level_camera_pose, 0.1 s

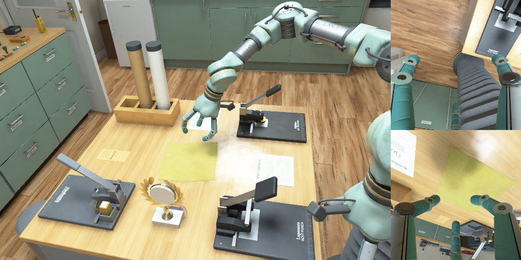R -48 648 832, -40 92 2, -19 -7 -98, 67, tips 0 -43 147, 35 20 147, -35 20 147. L 235 488 272, 0 100 0, -52 0 85, 142, tips 0 82 147, 71 -41 147, -71 -41 147. Camera 756, -5 61 79, 100 8 0
R488662458460592502481493402067t500500500i500500500m500500500 L559622318500600500448500585142t500500500i500500500m500500500

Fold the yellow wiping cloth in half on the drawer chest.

R483667462459591501463484409068t500501500i501500500m499500500
